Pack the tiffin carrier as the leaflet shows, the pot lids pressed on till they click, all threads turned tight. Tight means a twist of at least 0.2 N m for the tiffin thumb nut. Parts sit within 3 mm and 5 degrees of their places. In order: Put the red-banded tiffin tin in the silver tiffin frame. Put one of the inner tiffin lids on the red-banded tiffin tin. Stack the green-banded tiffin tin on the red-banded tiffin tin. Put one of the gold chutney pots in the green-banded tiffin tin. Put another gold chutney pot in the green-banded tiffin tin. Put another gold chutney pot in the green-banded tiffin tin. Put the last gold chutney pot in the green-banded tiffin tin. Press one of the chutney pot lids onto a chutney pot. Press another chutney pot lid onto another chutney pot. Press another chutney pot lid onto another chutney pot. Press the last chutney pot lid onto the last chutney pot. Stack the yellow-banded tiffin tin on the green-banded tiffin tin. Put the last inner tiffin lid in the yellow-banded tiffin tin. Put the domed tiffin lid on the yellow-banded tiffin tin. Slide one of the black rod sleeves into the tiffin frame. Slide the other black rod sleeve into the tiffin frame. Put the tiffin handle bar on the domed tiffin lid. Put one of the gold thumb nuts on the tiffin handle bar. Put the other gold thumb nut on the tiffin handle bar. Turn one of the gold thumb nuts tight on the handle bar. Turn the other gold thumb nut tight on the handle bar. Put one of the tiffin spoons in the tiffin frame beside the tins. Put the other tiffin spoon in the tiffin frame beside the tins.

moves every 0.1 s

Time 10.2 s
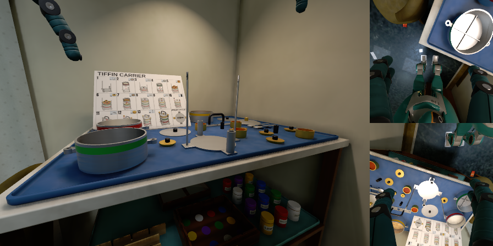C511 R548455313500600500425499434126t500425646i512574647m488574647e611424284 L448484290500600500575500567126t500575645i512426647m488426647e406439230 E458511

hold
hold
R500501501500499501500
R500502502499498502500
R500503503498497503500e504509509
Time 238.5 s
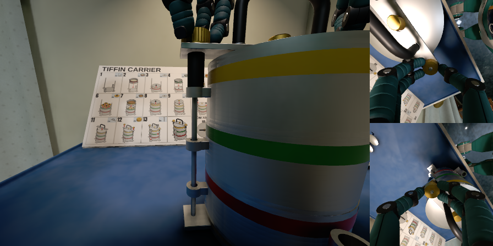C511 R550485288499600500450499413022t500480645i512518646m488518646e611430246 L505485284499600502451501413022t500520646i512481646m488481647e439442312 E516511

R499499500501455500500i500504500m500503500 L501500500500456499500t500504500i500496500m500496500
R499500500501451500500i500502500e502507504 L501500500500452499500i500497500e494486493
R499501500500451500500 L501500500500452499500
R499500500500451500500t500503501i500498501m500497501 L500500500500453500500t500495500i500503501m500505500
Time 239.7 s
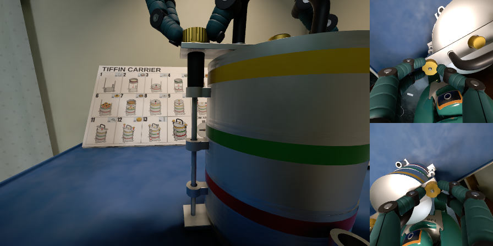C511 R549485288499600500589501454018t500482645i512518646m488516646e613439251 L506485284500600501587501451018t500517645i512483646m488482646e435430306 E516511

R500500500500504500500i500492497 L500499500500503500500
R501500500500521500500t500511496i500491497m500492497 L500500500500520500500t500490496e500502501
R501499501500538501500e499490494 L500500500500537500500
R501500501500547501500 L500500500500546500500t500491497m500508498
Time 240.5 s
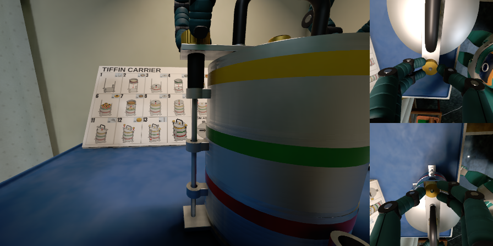C511 R549486288499600500508500400018t500482645i512517646m488516646e612433248 L506485284500600501507501400018t500518645i512483646m488483646e437437310 E516511

R502500499500550501500t500508497i500495498m500495498 L499500500500547500500t500494498i500504499m500504499
R502500499499550501500t500503499i500498499m500498499e498489493 L499500500500548500500t500498500i500501500m500501500e503512504
R501500499499545500500t500499500i500501500m500501500 L500500500500544501500t500501500i500499500m500499500
R500500500500522500500t500498500i500503501m500501500 L500500500500521501500t500502500i500498500m500497500
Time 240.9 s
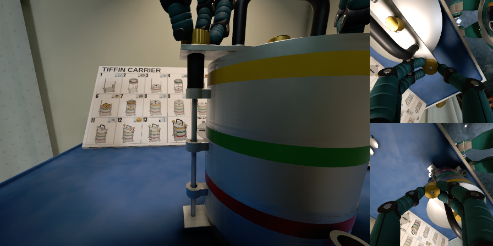C511 R550486288499600500438499422020t500480645i512517646m488518646e612429246 L505485284500600501439501421020t500519646i512482646m488482646e439443312 E516511

R500500500500497500500t500497500i500504501m500502500 L501501500500497500500t500503500i500497500m500497500
R500500500500485500500t500497500i500505500m500503500 L500501500500485500500t500503500i500496500m500497500
R500500500500483500500t500497500i500503500m500503500 L500500500500483500500i500498500m500497500
R499500500500483500500m500503500 L500499500500482499500t500502500i500498500
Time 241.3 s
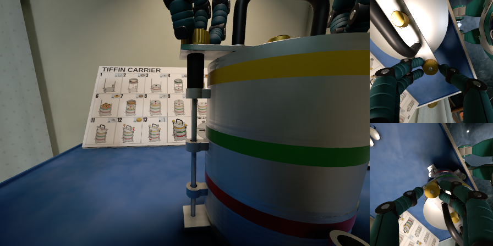C511 R550486288499600500455499411027t500477645i512522646m488521646e612430246 L505485284499600501456501410027t500522646i512478646m488479646e439442312 E516511

R499500500500480500500i500501500 L500500500500480499500t500502500m500498500
R500500500500468500500t500499500i500502500m500502500 L500501500500469500500e498489495
R500500501501456500500 L501500500500456500500i500499500
R499500500501450500500e501507504 L502499500500450499500m500499500
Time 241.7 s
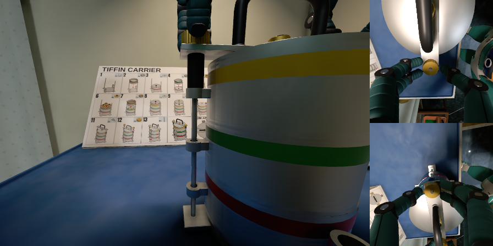C511 R550486288498600500496500400030t500476645i512523646m488523646e613433248 L506485284499600501498501400030t500524646i512477646m488477646e437438310 E516511

R499500500501449499500t500504500i500497500m500496500 L501500500500449499500t500496500i500504500m500504500
R499500500500448499500t500505500 L500500500500448499500t500495500e496485492
R499500500500448500500t500505500i500496500m500496500 L501500500500448499500t500495500m500505500
R500500499500448500500t500504500i500496500m500496500 L501500501500448500500t500499500i500501500m500501500
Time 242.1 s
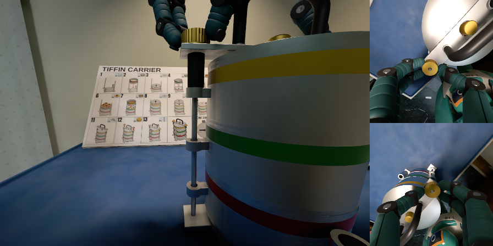C511 R549485288498600500567501425023t500480646i512520646m488519646e613437250 L506485284500600501568501426022t500520646i512481646m488480647e436432307 E516511

R500500499501456500500i500496500e501507503 L500500501500455500500t500494498i500504499m500505499e497488493
R500500500500491500500t500508497i500495499m500495498 L500500500500491500500t500486495i500510497m500510497
R500500500500529500500t500516493i500490496m500489496 L499500499500530500500t500484493i500512496m500513495
R500500500500548500500t500518491i500488495m500488495 L499500499500548500500t500489496i500508498m500509497e501512507
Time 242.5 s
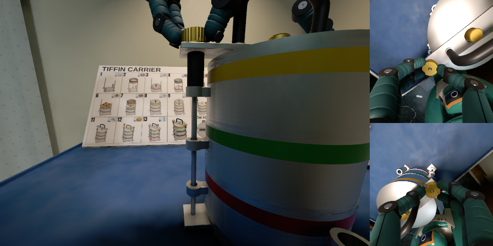C511 R549485288498600500571501430017t500482645i512517646m488517646e613438250 L506485284500600501572501431017t500517645i512483646m488483646e436431307 E516511

R501500500500552500500t500515494i500491497m500490497 L499499499500552500500t500489496m500509497
R501499500499552500500m500489496 L499499500500552501500t500488496i500509497
R500500499500483500500 L500500500500482500500i500510496e499495497
hold
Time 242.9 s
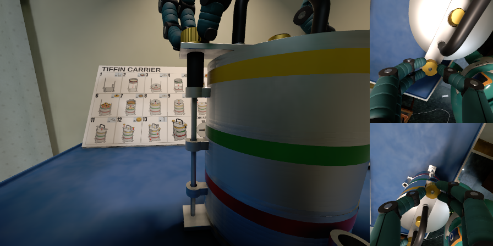C511 R549486288498600500553501415017t500483645i512517646m488517646e613436249 L506485284500600501555501417017t500518645i512484646m488483646e436434309 E516511

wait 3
Rt500508497i500495498m500495498 Lt500493498i500504499m500506499
Rt500501500i500499500m500499500 Lt500499500i500501500m500501500
Rt500499500i500501500m500501500 Lt500501500i500499500m500499500
Rt500497500i500503500m500503500 Lt500503500i500497500m500497500
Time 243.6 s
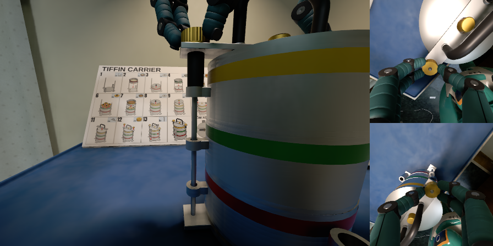C511 R549485288499600500561501421020t500481645i512518646m488517646e613437250 L506485284500600501563501422020t500519646i512482646m488481647e436432308 E516511

R500500500t500497500i500504500m500504500 Lt500504500i500496500m500496500
Rt500497500
Li500497500
Rt500498500m500502500 Lt500502500
Rt500498500i500501500m500502500 Lt500502500
hold
